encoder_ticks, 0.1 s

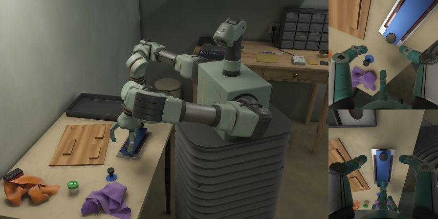R joints 94 67 -84 139 -121 117 93, 325 -291 128, 0 0 -100, -50 87 0, 82, tips 0 -50 147, 42 24 146, -42 25 146. L joints 109 2 -106 104 -109 78 -67, 429 -96 111, 17 -10 -98, -83 -55 -8, 81, tips 0 49 146, 42 -24 146, -42 -24 147. Torso joints 296. Base. Camera 601 1049 915, -25 -83 -49, -96 29 -2
3119,2815,1095,3629,671,3382,3105,82,0,-50,147,42,24,146,-42,25,146,3283,2065,837,3233,809,2939,1284,81,0,49,146,42,-24,146,-42,-24,147,296,0,0,2048

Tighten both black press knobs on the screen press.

3154,2811,1110,3617,697,3418,3083,84,0,-50,147,44,25,146,-43,25,146,3327,2180,835,3400,663,2907,1465,83,0,50,146,43,-25,146,-43,-25,147,296,0,0,2048
